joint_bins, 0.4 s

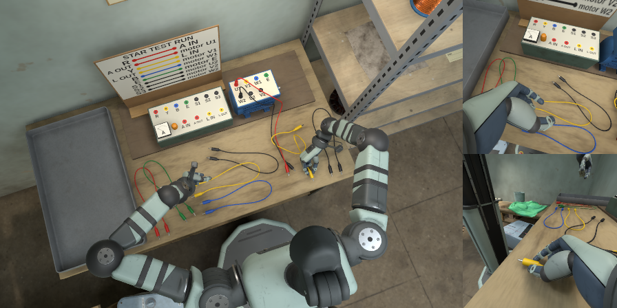R joints 88 33 17 70 -12 -70 -88, 344 -255 836, -71 4 -71, 6 100 -1, 2, tips 13 29 104, 13 49 105, 6 38 52, -8 36 47. L joints 120 55 52 128 47 4 40, 425 150 1012, -7 -76 -65, -57 -51 65, 17, tips 12 -19 105, 13 -60 105, 6 -37 63, -9 -34 56. Torso joints 814. Base. Camera 180 129 2268, 23 -7 -97, -32 -95 0

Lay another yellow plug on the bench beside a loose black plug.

124 127 130 124 127 127 128 0 128 128 128 128 129 128 128 128 128 128 128 128 128 128 128 128 128 128 128 55 128 128 128 128 128 128 128 128 128 128 128 128 128 128 128 128
